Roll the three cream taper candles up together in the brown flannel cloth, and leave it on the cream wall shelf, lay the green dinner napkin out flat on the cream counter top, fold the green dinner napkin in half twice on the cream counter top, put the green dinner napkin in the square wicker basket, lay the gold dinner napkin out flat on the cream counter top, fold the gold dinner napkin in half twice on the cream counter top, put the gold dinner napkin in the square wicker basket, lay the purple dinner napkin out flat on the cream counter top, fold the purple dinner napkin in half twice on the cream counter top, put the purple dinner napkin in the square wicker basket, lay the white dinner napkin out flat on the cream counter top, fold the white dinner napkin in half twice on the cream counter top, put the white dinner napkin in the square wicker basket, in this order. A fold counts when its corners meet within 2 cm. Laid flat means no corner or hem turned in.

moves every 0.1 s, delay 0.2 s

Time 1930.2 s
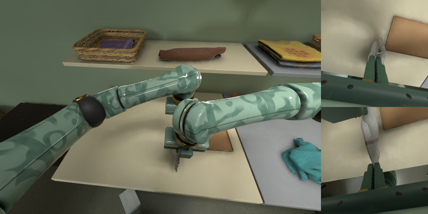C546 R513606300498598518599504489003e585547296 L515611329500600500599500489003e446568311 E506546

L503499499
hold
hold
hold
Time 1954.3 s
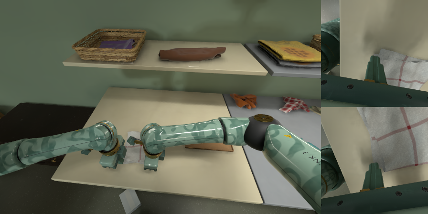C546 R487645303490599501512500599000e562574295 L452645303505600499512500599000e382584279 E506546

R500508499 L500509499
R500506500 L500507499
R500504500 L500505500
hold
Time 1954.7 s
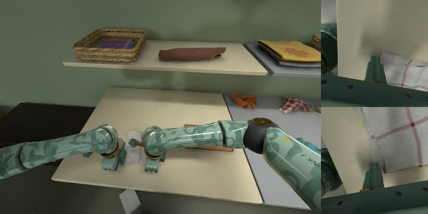C546 R487648303490599501512500599000e562576294 L452649303505600499511500599000e383585277 E506546

hold
hold
hold
L500502500500500502500
L500502500501500505500
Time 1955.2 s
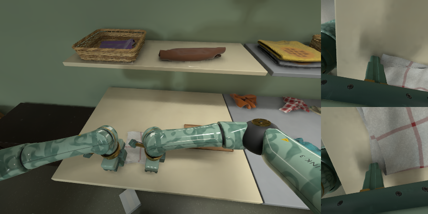C546 R487649303490599501512500599000e562577294 L452650303505600500512500599000e383586277 E506546

L500502500501500506500
L500502500500500506500
hold
L499502500
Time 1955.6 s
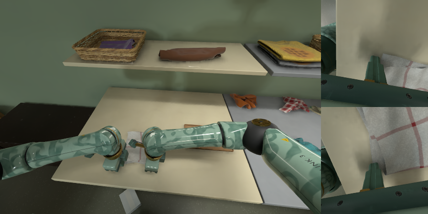C546 R487649303490599501512500599000e562577294 L452650303499600501512499599000e385586279 E506546

L498502500
L496502500
L495502500
L495502500
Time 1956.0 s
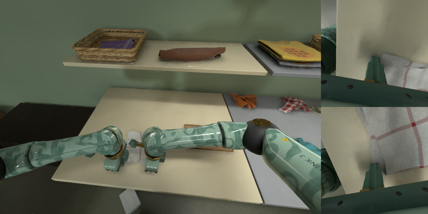C546 R487649303490599501512500599000e562577294 L451650303497600501512500599000e386587280 E506546

L494502500
L494502500
L494502500
L494502500
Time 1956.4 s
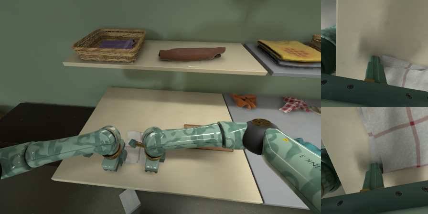C546 R487649303489599501512500599000e562577294 L450650303497600501512500599000e384586279 E506546

L495502500
L496502500
L497502500
L497502500
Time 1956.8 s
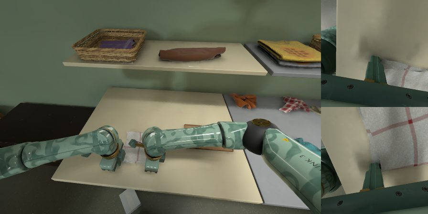C546 R487649303489599501512500599000e562577294 L448650303497600501512500599000e383585278 E506546

hold
hold
hold
L498500500
L498498500
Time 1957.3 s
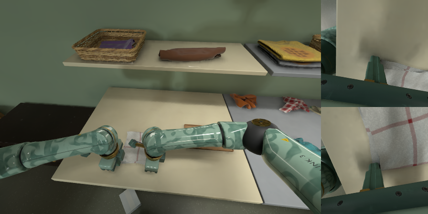C546 R487649303489599501512500599000e562577294 L447650304497600501512500599000e382585278 E506546

L499496499
L500493499
L501491498
L502490498
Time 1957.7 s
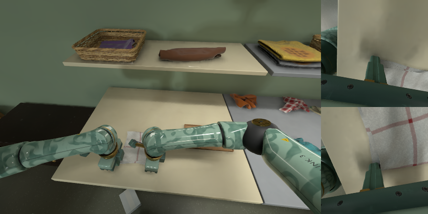C546 R487649303490599501512500599000e562577294 L447649303497600500512500599000e382584278 E506546

L503490497
L504491497
L506492498500500499500
L510494499500500497500
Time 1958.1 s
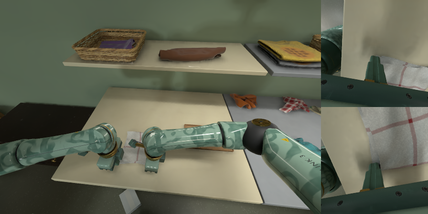C546 R487649303489599501512500599000e562577294 L448644302497600500512500599000e382583279 E506546

L512495500499500496500
L513496500499500496500
L512497500500500496500
L509498500500500496500
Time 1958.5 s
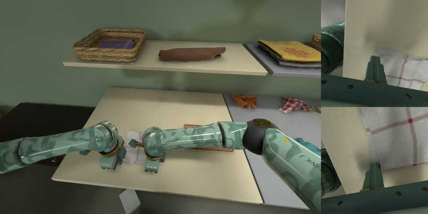C546 R487649303490599501512500599000e562577294 L452642302501600500512500599000e383583280 E506546

hold
L501499500
hold
hold
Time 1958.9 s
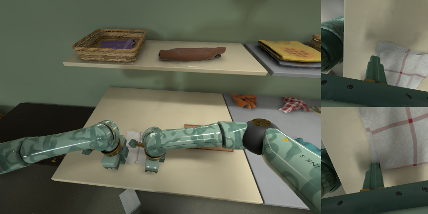C546 R487649303490599501512500599000e562577294 L455641302505600500512500599000e384583281 E506546

R500500499
R500499499 L500500500
R500496498 L500501502
R500493498 L501501503
R500491499 L501500503
R500490499 L500500504
